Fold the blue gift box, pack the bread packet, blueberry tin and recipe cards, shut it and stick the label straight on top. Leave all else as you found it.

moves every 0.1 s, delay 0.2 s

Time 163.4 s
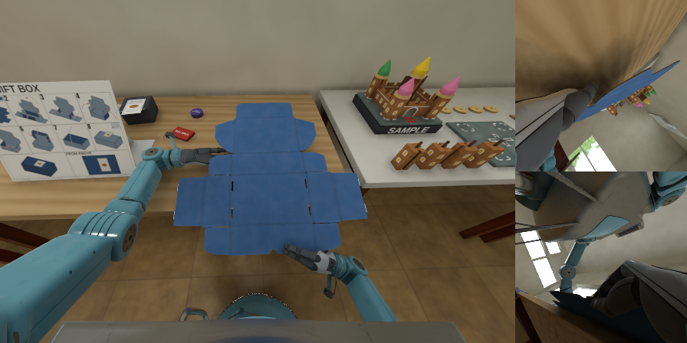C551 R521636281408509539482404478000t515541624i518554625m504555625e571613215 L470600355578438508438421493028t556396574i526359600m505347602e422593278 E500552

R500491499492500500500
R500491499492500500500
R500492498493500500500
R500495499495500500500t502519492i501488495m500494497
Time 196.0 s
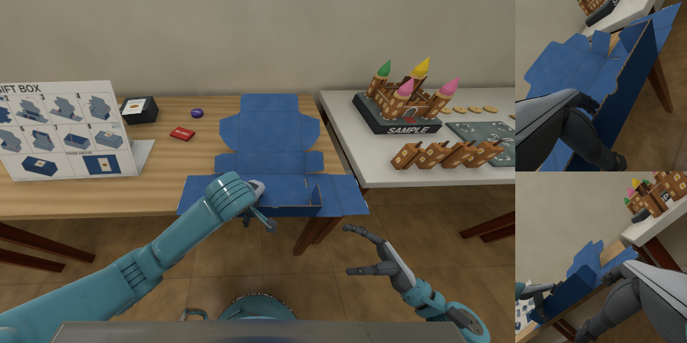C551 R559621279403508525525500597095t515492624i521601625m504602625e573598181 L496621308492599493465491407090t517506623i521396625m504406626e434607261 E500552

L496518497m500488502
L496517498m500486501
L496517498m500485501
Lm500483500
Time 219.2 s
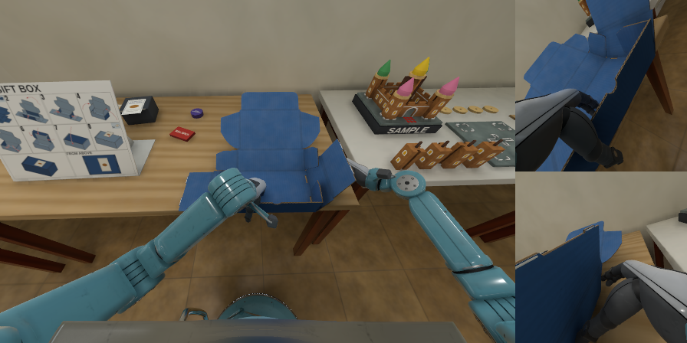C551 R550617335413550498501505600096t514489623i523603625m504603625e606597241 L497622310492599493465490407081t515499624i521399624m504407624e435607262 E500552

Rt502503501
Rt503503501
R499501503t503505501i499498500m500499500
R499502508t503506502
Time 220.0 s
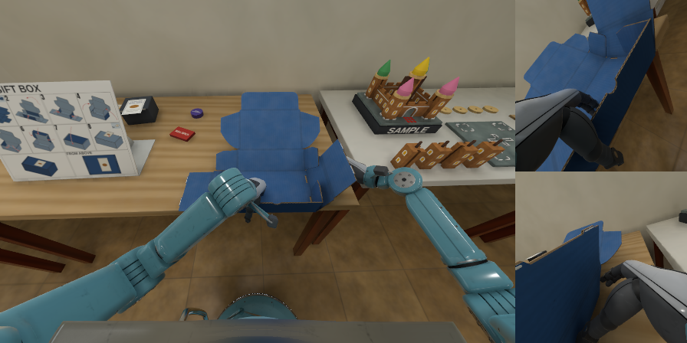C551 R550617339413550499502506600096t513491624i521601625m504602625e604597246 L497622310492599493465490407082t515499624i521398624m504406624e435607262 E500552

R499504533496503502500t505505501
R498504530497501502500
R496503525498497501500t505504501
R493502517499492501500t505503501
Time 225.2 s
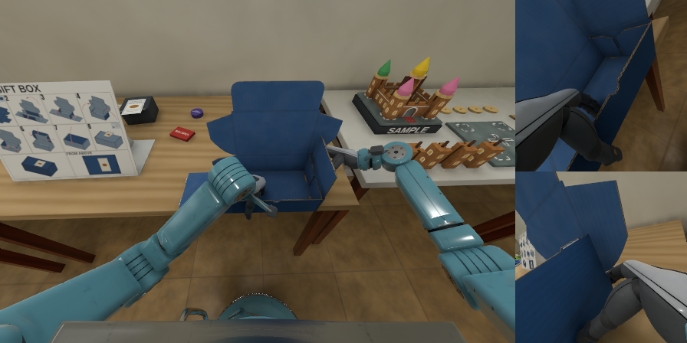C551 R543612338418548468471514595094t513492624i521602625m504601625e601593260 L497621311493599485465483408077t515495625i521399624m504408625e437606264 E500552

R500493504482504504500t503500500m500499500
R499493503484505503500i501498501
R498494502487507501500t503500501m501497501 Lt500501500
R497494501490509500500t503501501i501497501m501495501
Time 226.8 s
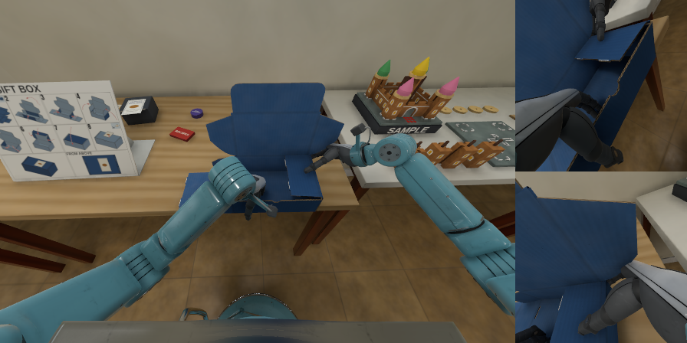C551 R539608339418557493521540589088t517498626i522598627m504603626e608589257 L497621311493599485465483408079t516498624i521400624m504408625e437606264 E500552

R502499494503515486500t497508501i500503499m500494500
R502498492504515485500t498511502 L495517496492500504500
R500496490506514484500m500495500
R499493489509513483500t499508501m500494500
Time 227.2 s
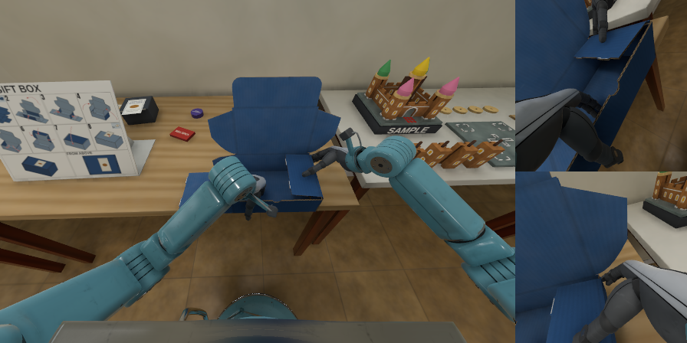C551 R541608337430570511545532583096t516490623i521603625m504602625e607590257 L497621311493599485465483408079t516497624i521399624m504407625e437606265 E500552

R495491488513509482500t499511500m500489500
R492490488518503481500t499514500m500488500
R490491489520495482500t498513500m500488500
R490493491519489484500t498513500m500488500e508498493
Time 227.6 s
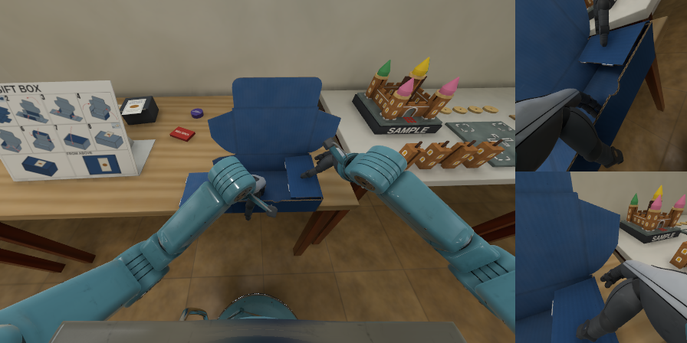C551 R541604333451581532563508577081t517501624i521602625m504593625e603593258 L497621311493599485465483408079t516497624i521399624m504408625e437606265 E500552

R491497496511483488500t498502500i500499500m499500500e515489496
R491501500499478493500t498509500i500492502m500499500e519481502
R492503503491474496500t499516498i500487502m500497499e521474508
R493504504487472496500t500526495i500483501m500491498
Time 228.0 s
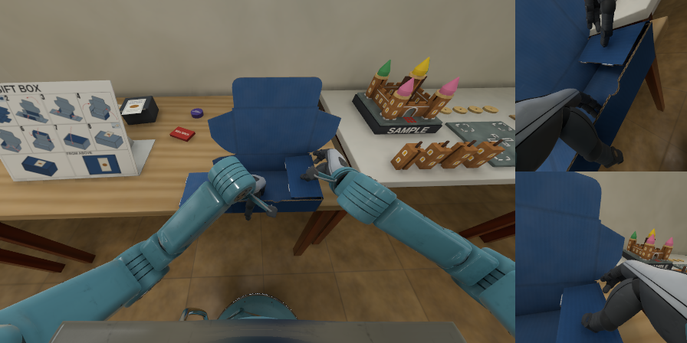C551 R537601330460582541548480586063t517513624i521600626m504583625e607589257 L497621311493599485465483408079t516498624i521399624m504407625e437606265 E500552

R497502506487472493500t500526493i499484499m500489498
R499500505488471489500t501520494i500486498m500490499
R500500504490469485500i500490497m500490500
R501500503492469484500t498478506i501497498m500500503
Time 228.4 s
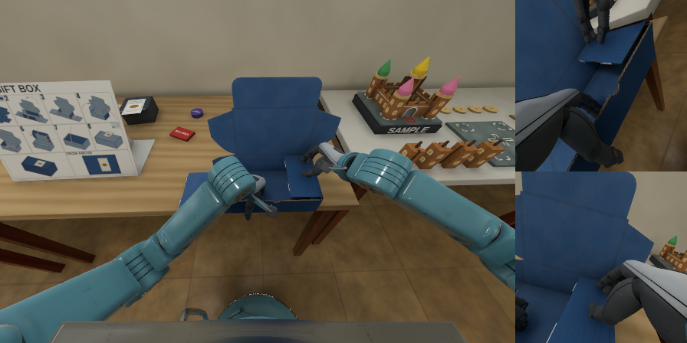C551 R535602330457590510511494599023t517539619i520578628m504576623e613578263 L497621310493599485465483408079t516498624i521399624m504408625e437606265 E500552

R502499503492469483500t497471507i500504499m499507503
R502499503492469483500t498478506i500503500m499507503
R501500503494470483500t499489501i500503500m499508502
R501501502498470484500t500493500i500504500m500511502
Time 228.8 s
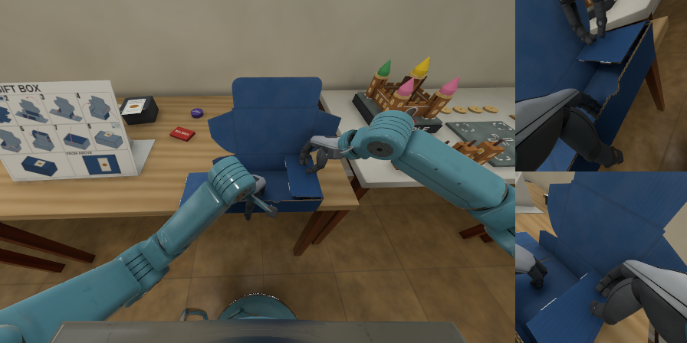C551 R537601330481597485467508594035t515523624i521575625m504572624e610570274 L497621311493599485465483408080t516498624i521399624m504407625e437606265 E500552

R501502501505471487500m500512502
R502503500512472491500m500512502
R502505499517472494500m500510501
R502506499520472495500t500502500i500499500m500506501
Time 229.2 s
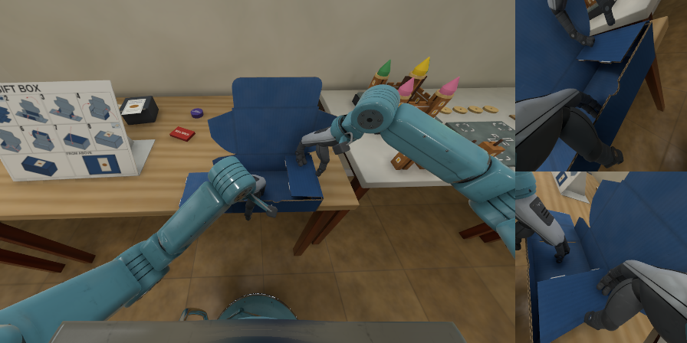C551 R538600330509598485434517574049t515515624i521579626m504579625e607566279 L497621310493599485465483408080t516498624i521399624m504407625e437606265 E500552

R502507498521473496500t500504500i500498500m500499500
R503507497520474498500t501511499i500493499m500492498
R503508498517477501500t501521496i500487498m500488497
R503508499514481505500t502527493i500482496m500488497
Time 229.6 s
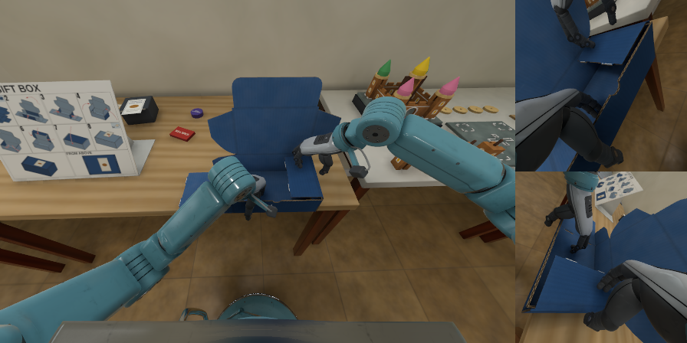C551 R539602330515597518411505546050t515517624i521579626m504584626e613567272 L497621310493599485465483408080t516498624i521399624m504407625e437606265 E500552

R502508499510484509500t499492501i501503501m500499501
R501508499508486512500t499484503i501509502
R500510500506487512500t499480503i501514503
R502515502505488511500t500481502i501510501
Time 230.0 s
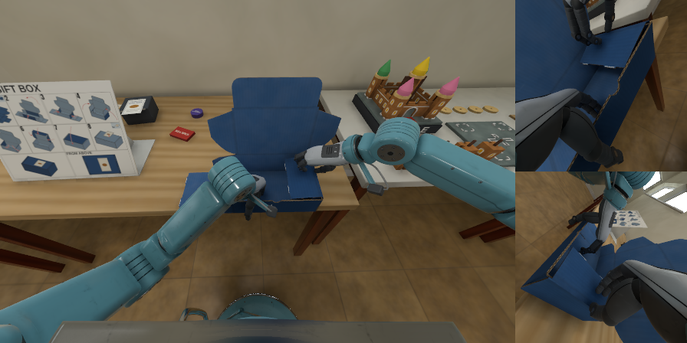C551 R540603330499592538403491521026t515530622i521569624m504574625e619567263 L497621311493599485465483408080t516498624i521399624m504407625e437606265 E500552

R502519504503490506500t501482502
R500524505499493500500t503487502i500502499m500499499
R496521505496495495500t503498501i500497500m500494500e491504511
R497515503495497490500t501502500i500496500m500495500
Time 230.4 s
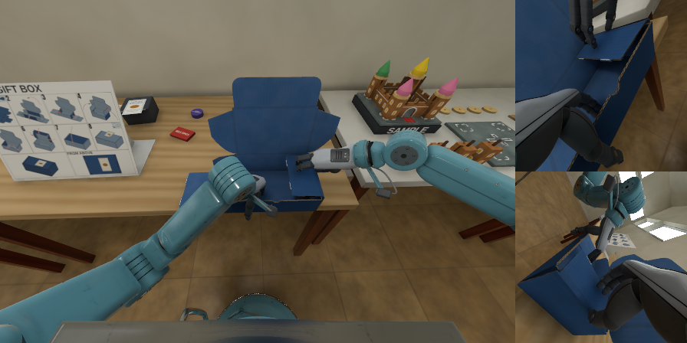C551 R539606330483589543402479504052t514512624i521583626m504577626e620568261 L497621311493599485465483408080t516498624i521399624m504407625e437606265 E500552

R499515503494499489500i500499500m500501500
R500516502493500490500t500507499i500497499m500501499
R502514502494500492500t500507499
R502512501494500493500 L496518496
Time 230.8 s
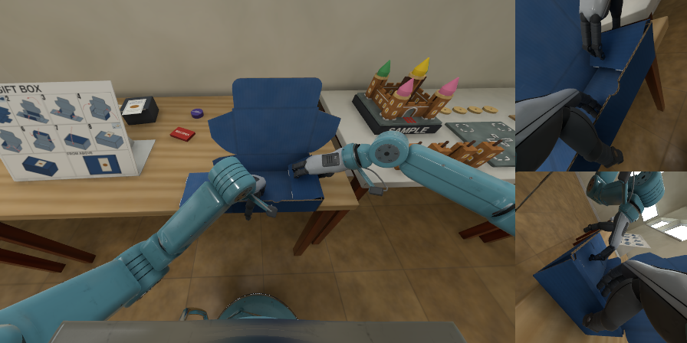C551 R539613331492593535400491502049t515513625i521580626m504575625e616569267 L497621311493599485465483408079t516498624i521399624m504408625e437606265 E500552

R503511501495500494500t500505499i500496500m501496500
R502510501496500495500t500504500
R503509501497500496500
R503507500497500497500t500503500i500497500m500496500
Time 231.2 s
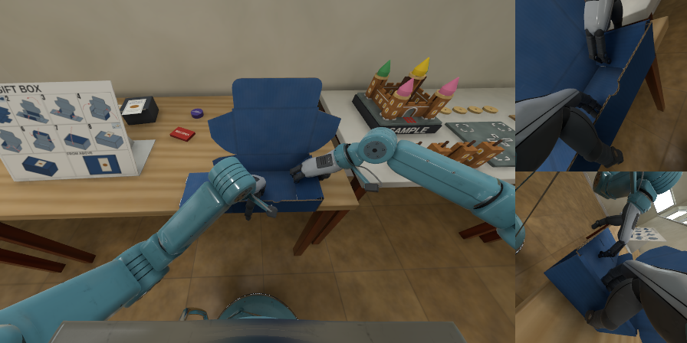C551 R540617330501596528400501502040t516520624i521576625m504573624e614569270 L497621311493599485465483408079t516498624i521399624m504408625e437606265 E500552

R503505501498500499500t500503500i500497500m500496500
R503503501498500501500t500503500i500497500m500496500
R503502501499500504500t500503500i500497500m500496500
R503501501500500506500t500503500i500497500m500496500
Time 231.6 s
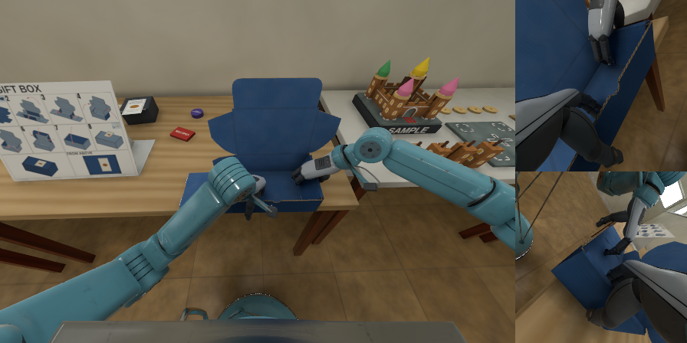C551 R541619330504597525400503502033t516524624i521573625m504570624e613570270 L497621311493599485465483408079t516498624i521399624m504408625e437606264 E500552

R503500501500500507500t500505499i500496499m500495499
R503499501500500507500t500506499i500495499m500494499
R503499502500500505500t500506499i500495499m500494499
Rt500506499i500495500m500494499
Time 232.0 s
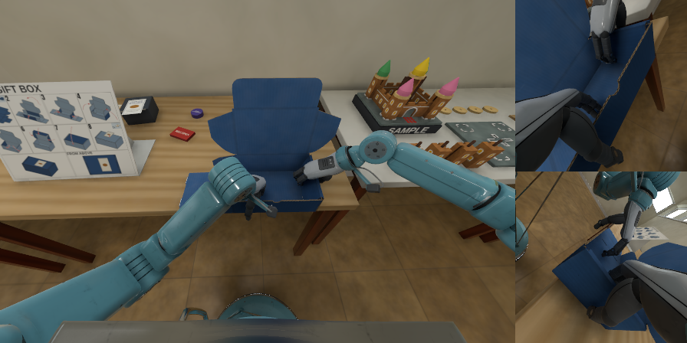C551 R541619330496597525400495501026t516528623i521570625m504569625e615570267 L497621311493599485465483408079t516498624i521399624m504408625e437606264 E500552

Rt500506498i500494499m500493498
Rt500507498i500493499m500492498
Rt500508498i500492498m500491498
Rt501509498
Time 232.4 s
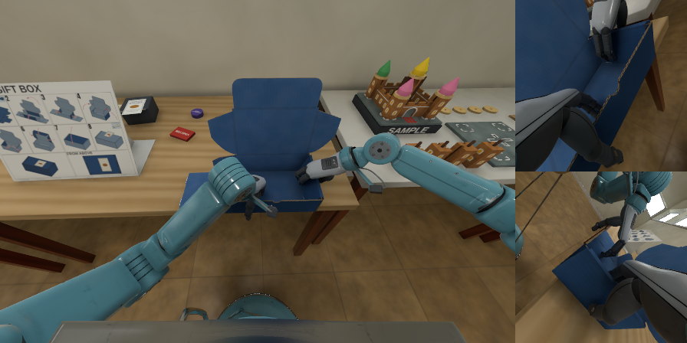C551 R542619330493597525400492501021t516531623i521567625m504567625e615570267 L497621311493599485465483408079t516498624i521399624m504408625e437606264 E500552

R501500502500501501500t501511497i499492498
R502500502500501503500t501512497i499492498m501491497
R504499502500500505500t501514496i499490498m501490497
R504498502500500506500t501515495i500490497m501489496
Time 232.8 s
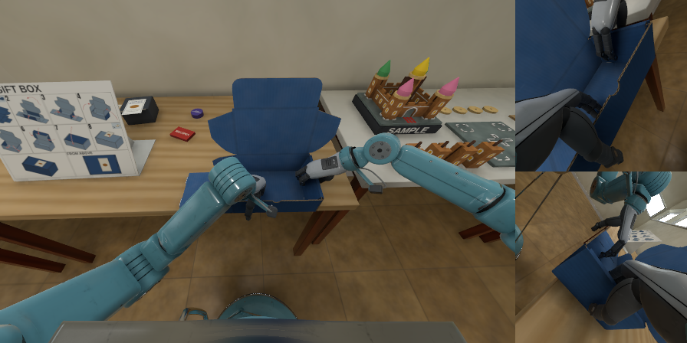C551 R542619330492597525400492502019t516531623i521566625m504566626e615571267 L497621311493599485465483408079t516498624i521399624m504408625e437606264 E500552

R503498502500501505500t501515495i500488497m500488496
R502498502500501504500t501516494i500488496
Rt502516494m500488495
Rt502517494i499489497
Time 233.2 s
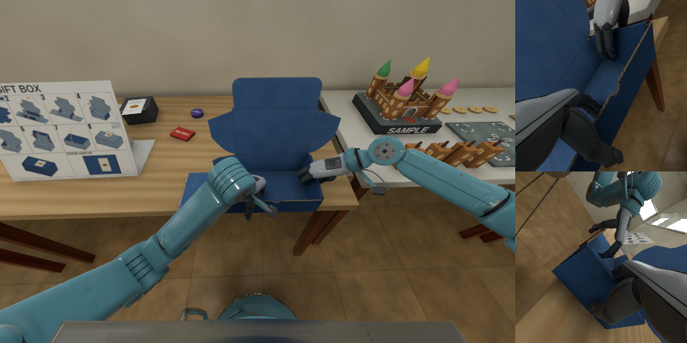C551 R542619329486596524401485502014t516534623i521563625m505564626e616571265 L497621310493599485465483408079t516498624i521399624m504408625e437606264 E500552

Rt502518494i499489497m500489496
Rt502519493i499490497
Rt502521492i499490496m500490496
Rt502522491i500490496m501490496
